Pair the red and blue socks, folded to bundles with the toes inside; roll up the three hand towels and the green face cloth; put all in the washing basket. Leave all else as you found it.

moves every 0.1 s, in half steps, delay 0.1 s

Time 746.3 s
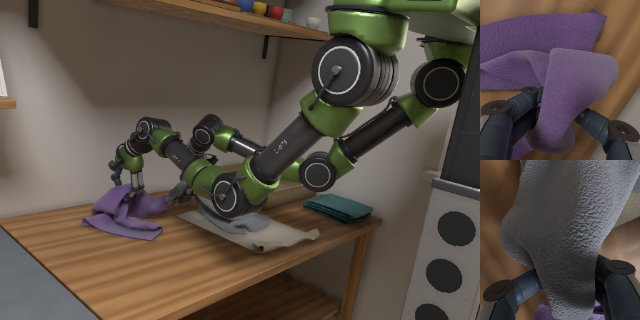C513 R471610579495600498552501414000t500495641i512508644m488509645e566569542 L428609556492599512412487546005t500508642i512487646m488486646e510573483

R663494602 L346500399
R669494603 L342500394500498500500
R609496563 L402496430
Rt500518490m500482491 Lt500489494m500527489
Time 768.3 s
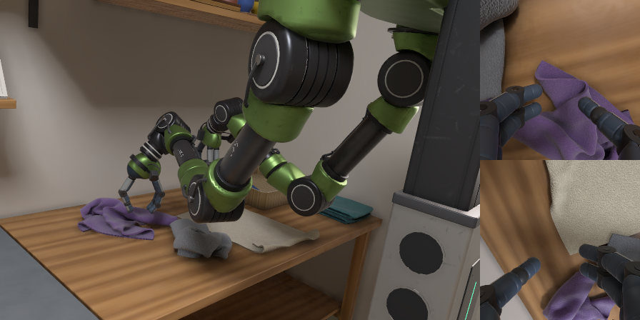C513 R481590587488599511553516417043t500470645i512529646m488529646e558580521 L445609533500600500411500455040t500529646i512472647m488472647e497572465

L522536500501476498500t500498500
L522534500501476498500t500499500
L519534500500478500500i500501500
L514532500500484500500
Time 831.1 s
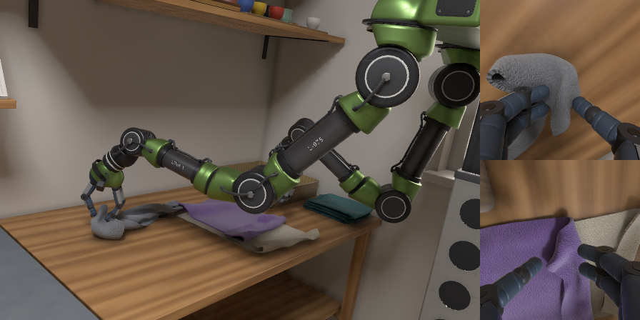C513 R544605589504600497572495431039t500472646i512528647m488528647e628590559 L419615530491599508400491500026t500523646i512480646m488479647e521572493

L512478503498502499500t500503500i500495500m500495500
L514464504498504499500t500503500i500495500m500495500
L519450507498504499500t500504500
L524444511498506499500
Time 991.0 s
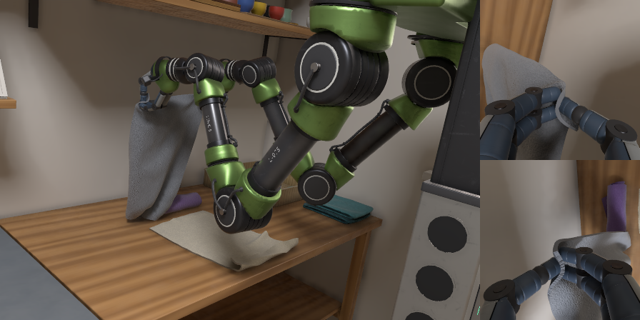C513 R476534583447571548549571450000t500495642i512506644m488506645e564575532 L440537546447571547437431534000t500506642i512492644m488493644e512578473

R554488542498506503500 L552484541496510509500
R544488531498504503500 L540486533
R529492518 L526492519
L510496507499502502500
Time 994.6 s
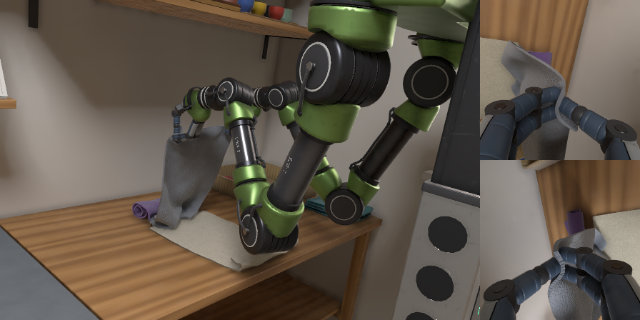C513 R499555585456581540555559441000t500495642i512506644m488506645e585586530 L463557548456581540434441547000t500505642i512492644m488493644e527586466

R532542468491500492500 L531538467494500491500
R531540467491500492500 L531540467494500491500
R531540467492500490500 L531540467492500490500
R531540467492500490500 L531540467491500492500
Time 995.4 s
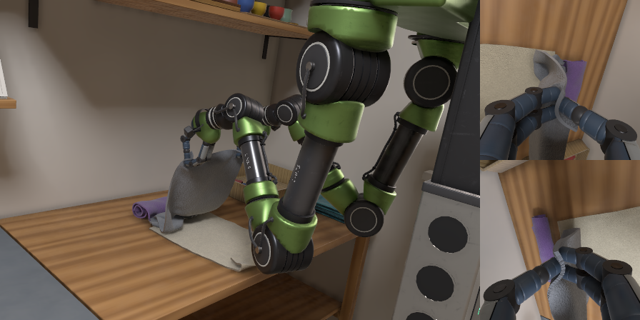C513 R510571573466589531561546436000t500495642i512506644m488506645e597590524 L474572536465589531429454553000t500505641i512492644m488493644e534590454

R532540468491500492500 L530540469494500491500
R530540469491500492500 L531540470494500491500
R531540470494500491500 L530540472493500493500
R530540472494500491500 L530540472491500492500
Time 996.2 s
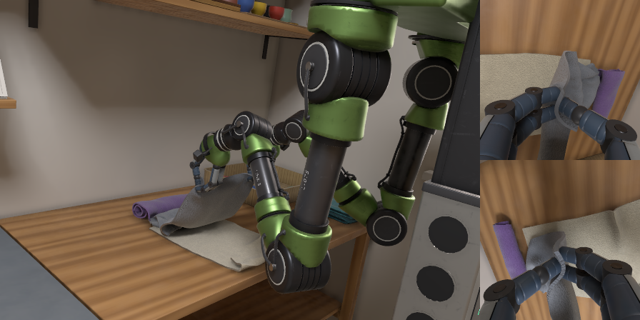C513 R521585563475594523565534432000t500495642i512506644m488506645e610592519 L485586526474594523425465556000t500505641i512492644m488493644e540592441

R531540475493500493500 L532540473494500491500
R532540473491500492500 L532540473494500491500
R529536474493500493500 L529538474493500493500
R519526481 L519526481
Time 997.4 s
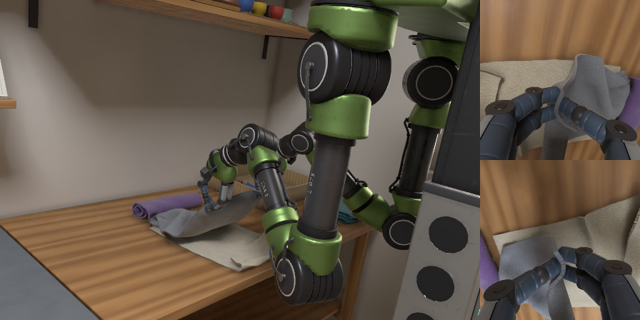C513 R528593557481597518567526430000t500495642i512506644m488506645e620593516 L492594519481597517422474558000t500505641i512492644m488493644e544593433

R506438494496500495500 L506440494496502495500
R506438494496500495500 L509440494496502495500
R506436494496500495500 L510438492496500495500
R507438493 L510438492495500497500
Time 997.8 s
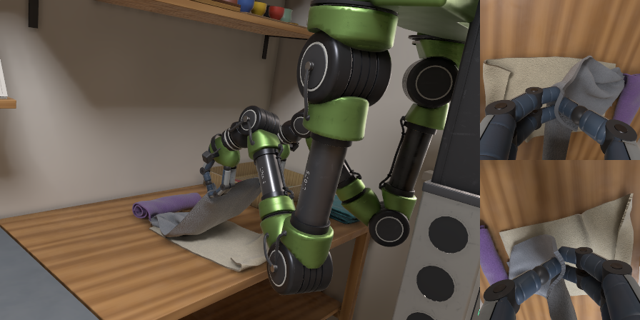C513 R529583556483597515567523430000t500495642i512506644m488506645e612592519 L493584518484597515422478559000t500505641i512492644m488493644e541592440

R507438493497500498500 L510438492
R508440491497500498500 L510438492497500498500
R509444494498500496500 L508442491
R506460494 L506458494
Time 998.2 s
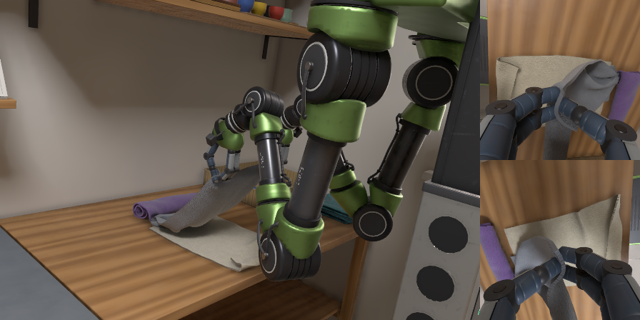C513 R530573555484598513568521429000t500495642i512506644m488506645e601591521 L494574517485598513422480559000t500505641i512492644m488493644e537591450

R505478496
hold
hold
hold
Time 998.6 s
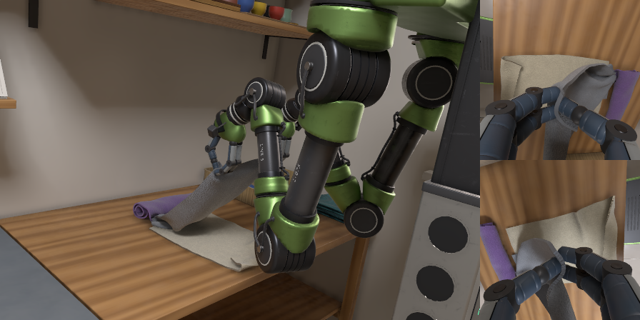C513 R530569554486598513568520429000t500495642i512506644m488506645e596590523 L495570517486598513422481559000t500505641i512492644m488493644e535590455

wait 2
R507514493498500499500 L507512493498500496500
R516528486495502497500 L514526485496500495500
R521540483496500495500 L519536481496500495500
R522542481496500495500 L522538481496500495500
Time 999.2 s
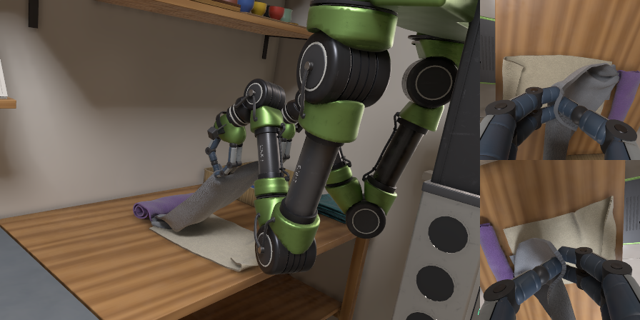C513 R531571553487598512568518429000t500495641i512506644m488506645e598590522 L496572516487598512421483559000t500505641i512492644m488493644e536590453

R523542479494500494500 L522540481494500494500
R523542479494500494500 L522540481494500494500
R522544481494500494500 L521542483494500494500
R522544481496500495500 L519542481
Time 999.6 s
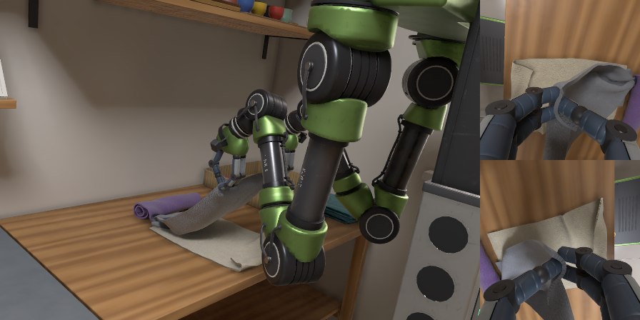C513 R535578550490599509568514428000t500495641i512506644m488506645e606592520 L499579513491599509421487560000t500505641i512492644m488493644e539592446

R522544481495500497500 L519542481497500498500
R522542481 L519542481
R520544480498500499500 L519542481498500499500
R519544481 L519544481498500499500
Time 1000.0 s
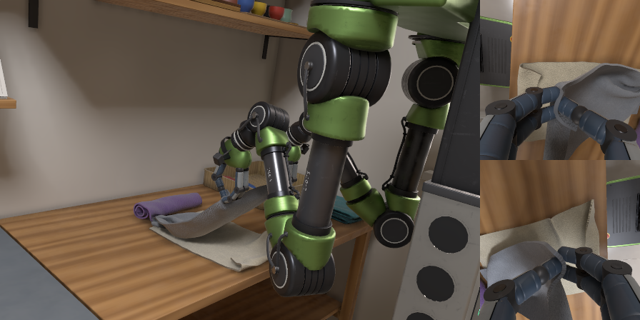C513 R538585547492599507569510428000t500495641i512506644m488506645e615593518 L502585510492599507421490560000t500505641i512492644m488493644e542592437

R519544481498500499500 L519544481
R519544481 L517544480498500499500
R520544480 L516544482
R519542481 L516542482
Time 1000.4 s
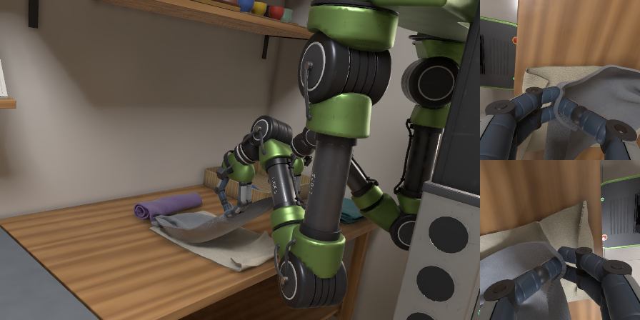C513 R541594544493600506569509428000t500495642i512506644m488506645e625592516 L506594507493600506421491560000t500505641i512492644m488493644e546592428

R514528485 L513530487
hold
R504504498 L502502497501500498500
L501500498
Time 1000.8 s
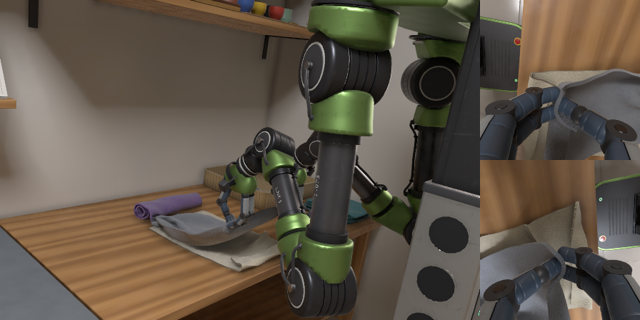C513 R544600541493600506569509428000t500495642i512506644m488506645e632591515 L508600505493600506421491560000t500505641i512492644m488493644e548591421

hold
hold
hold
R502512497499500497500 L504510498498500499500
R505524496498500496500 L505522496
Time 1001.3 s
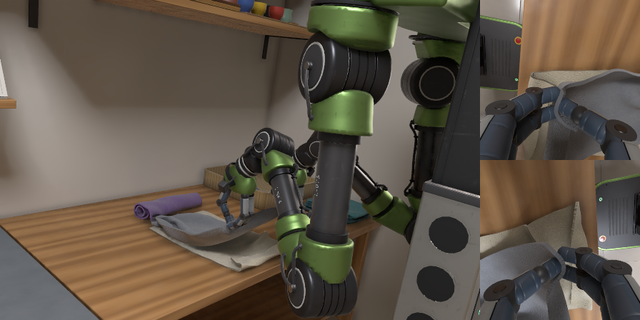C513 R544600541493600506569509428000t500495642i512506644m488506645e633591515 L508600505494600506420492560000t500505641i512492644m488493644e548591421

R506534494498500496500 L506532494497500498500
R509536494498500496500 L506534494
R506536494498500496500 L505534496497500498500
R504536498498500496500 L504534498
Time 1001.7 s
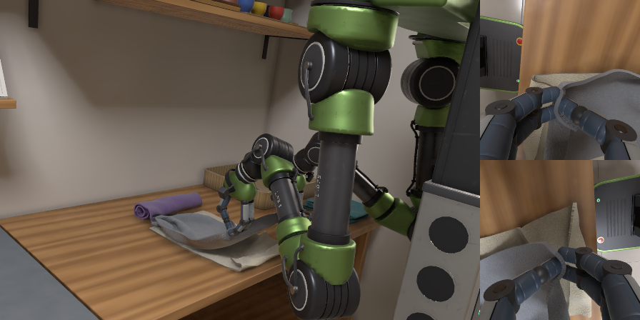C513 R545605541495600504569507428000t500495642i512506644m488506645e635591515 L508605504495600504420494560000t500505641i512492644m488493644e549591419

R499536502494500494500 L499534502496500495500
R494536506493500493500 L495536504493500493500
R488532511491500492500 L490534508492500490500
R486530515490500489500 L488530511490500489500
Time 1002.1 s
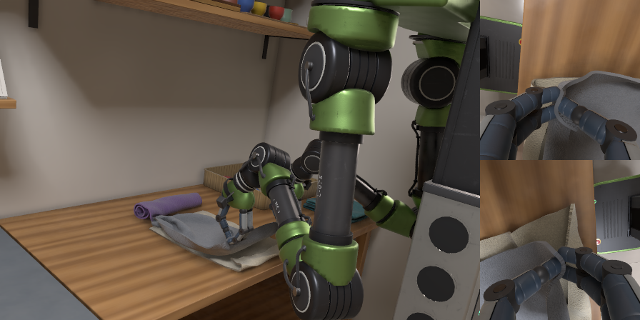C513 R545611541499600502569502428000t500495642i512506644m488506645e635591514 L508611504498600502420497560000t500505641i512492644m488493644e549591418

R482524517490500489500 L484526514490500489500
R481518519490500489500 L482520517490500489500
R478512519490500489500 L479516517490500489500
R478510519490500489500 L480512520490500489500
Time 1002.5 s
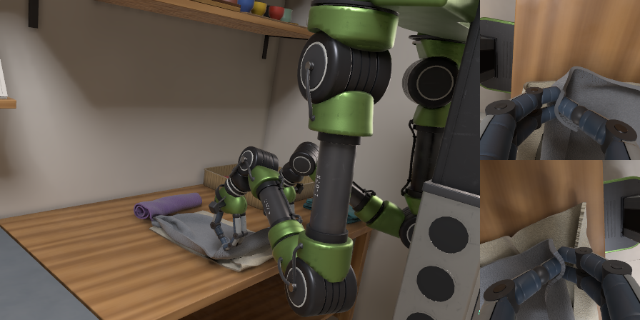C513 R542616543504600496569494428000t500495641i512506644m488506645e629592514 L506615506504600496420505560000t500505641i512492644m488493644e548592424

R478510519490500489500 L479510517490500489500
R477508521490500489500 L481510519490500489500
R477508521490500489500 L479510517489500488500
R477508521490500489500 L478510519490500489500
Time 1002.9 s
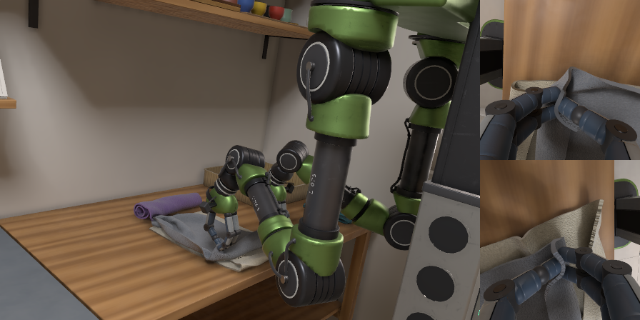C513 R538618546511599490568485429000t500495641i512506644m488506645e620592516 L503618509511599490421514560000t500505641i512492644m488493644e544593433

R477510521490500489500 L478510519490500489500
R477510521490500489500 L479510517489500491500
R478510519490500489500 L481510519489500491500
R480510520490500489500 L481508519490500489500
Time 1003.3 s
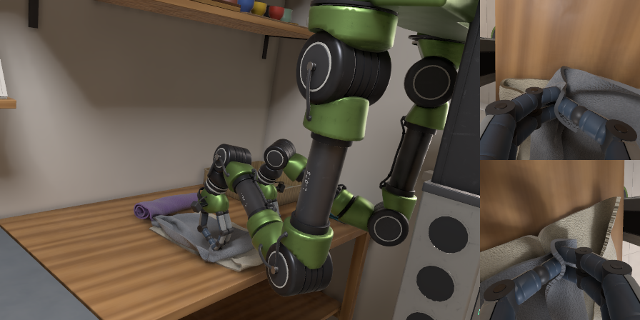C513 R534620551519597484567475430000t500495641i512506644m488506645e611592519 L499620513518597483423525558000t500505641i512492644m488493644e540592441

R487506513 L487506513
L494502506
hold
hold
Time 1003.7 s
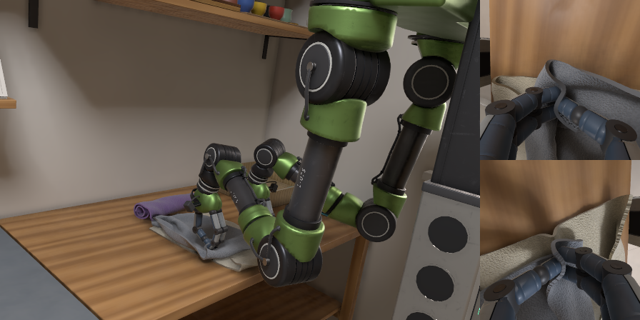C513 R531621553523595479566469431000t500495641i512506644m488506645e605592522 L496622516523595479424531557000t500505641i512492644m488493644e537592446

hold
hold
R498502503 L496500502
R496502507 L492502505
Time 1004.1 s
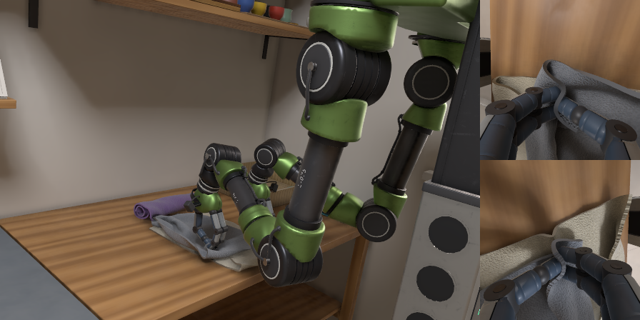C513 R531621553523595479566469431000t500495641i512506644m488506645e605592522 L496621515523595479424531557000t500505641i512492644m488493644e537592446

R493502507 L490502505
R493502507 L487502506
R493502507 L487502506
R495502508 L488502507
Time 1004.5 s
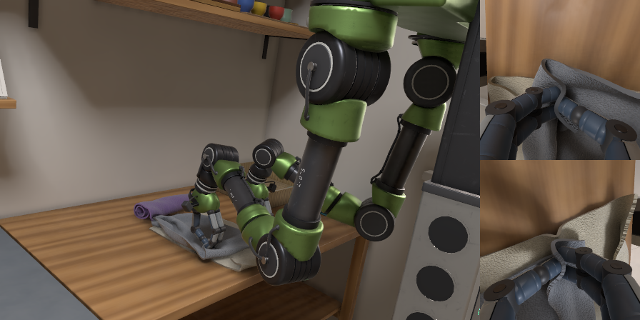C513 R530622554523595479566469431000t500495641i512506644m488506645e604591523 L494622516523595479424531557000t500505641i512492644m488493644e536591447

hold
hold
hold
hold
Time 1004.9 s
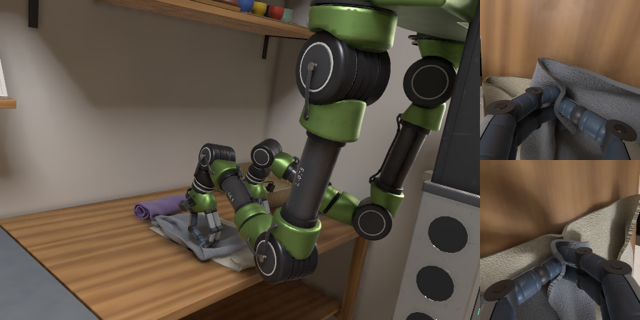C513 R529622555523595479566469431000t500495641i512506644m488506645e603591523 L493622517523595479424531557000t500505641i512492644m488493644e535591449

R500498500501500503500t500515492i500488494m500487493 L499498502501500503500t500486492i500513494m500513494
R496498502504500505500t500505498i500496498m500496498 L496498502504500505500t500496498i500504498m500504498
R495498504506502506500t500492503i500507501m500507501 L495498504506500506500t500509503i500494501m500494501
R495498504507502507500t500489504i500509502m500509502 L495498504507500507500t500512504i500491502m500491502
R495498504506500509500t500483504i500514502m500514502 L495498504507500507500t500517504i500487502m500487502
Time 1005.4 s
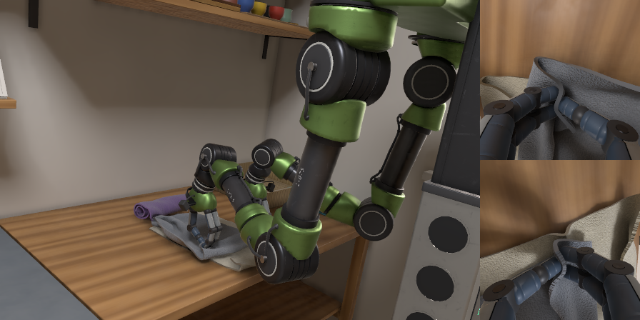C513 R528622556521596481566472430000t500492643i512509645m488509645e604591523 L492622518521596481423528558002t500509643i512490645m488490645e536591448

R495498504506500509500t500490502i500507501m500508501 L495496504506500509500t500510502i500493501m500492501
R495498504506500509500t500491500i500508500m500508500 L494496506505500508500t500508501i500493501m500492501
R495498504506500506500t500497500i500503500m500503500 L494498506506500506500m500496500
R495496504506500506500t500495500i500506500m500506500 L494498506506500506500t500505500i500495500m500495500
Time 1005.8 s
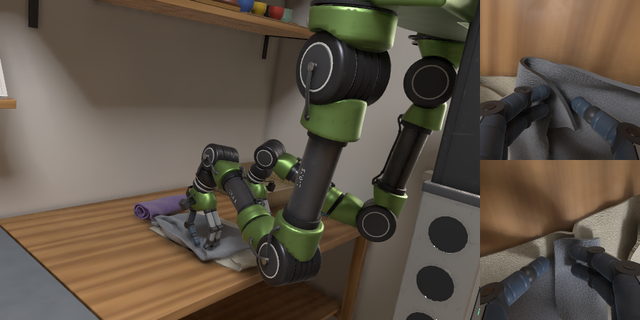C513 R527622557516598485567478429025t500478646i512520646m488520647e605592522 L491622519516597485422522559026t500523646i512479647m488479647e536592447

R495496504507500507500 L495496504507500507500i500496500
R494492506508500510500t500496500i500505500m500505500 L494492506508500510500t500503500i500496500m500496500
R494488506510500511500t500497500i500504500 L494488506511500512500t500503500i500496500m500496500
R493482507511500512500t500497500i500503500m500503500 L494482506511500512500
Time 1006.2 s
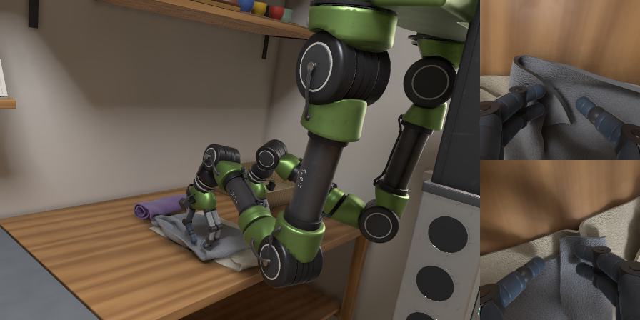C513 R526621558511599489568484429034t500474646i512525646m488525647e607592521 L489621520512599489421516559035t500527646i512475647m488475647e537592446

R494478506513500513500i500502500 L496478507511500512500
R497470501511500512500 L500470504511500512500
R502462497510500511500 L504462500510500511500
R505456492508500510500 L511456498508500510500
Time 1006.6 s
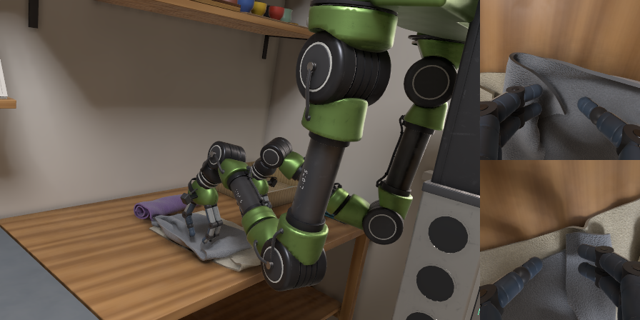C513 R525617559504600496569494428039t500471646i512527647m488528647e609592520 L488617522504600496420506560039t500529646i512472647m488472647e539592444

R510456488506500509500 L516456494507500507500
R520464480506500506500 L526464486506500506500m500501500
R532472473504500505500t500501500i500499500m500499500 L537472479504500505500t500499500i500501500
R541480467503500502500 L546480473502500504500
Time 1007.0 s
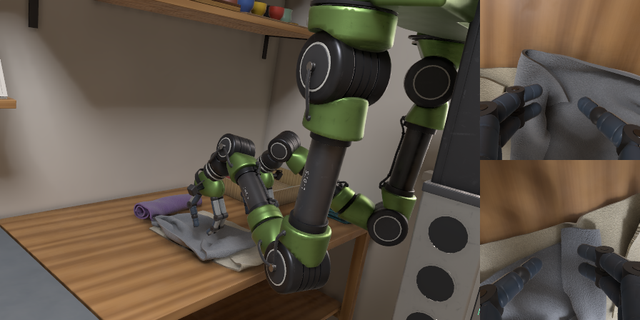C513 R526610557499600500569500428039t500471646i512528647m488528647e612592519 L491610520500600500420500560039t500529646i512472647m488472647e540592441

R544482464503500502500 L551482469502500504500
R546484463503500502500 L551484469503500502500
R542486465 L548486469503500502500
R530490476 L535490480
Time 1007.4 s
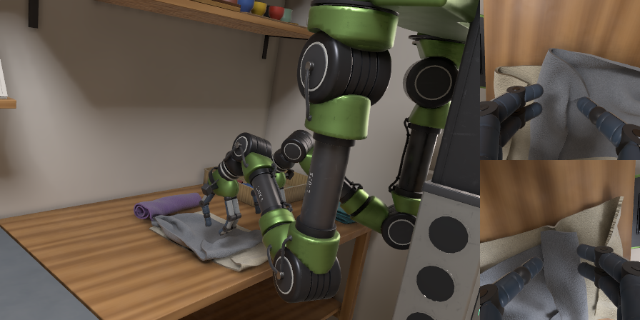C513 R534607551498600502569503428038t500472646i512527647m488527647e619593516 L500607515497600502420497560038t500528646i512473647m488473647e544593434

hold
R505498496500500500500 L505498496
R501500498
hold
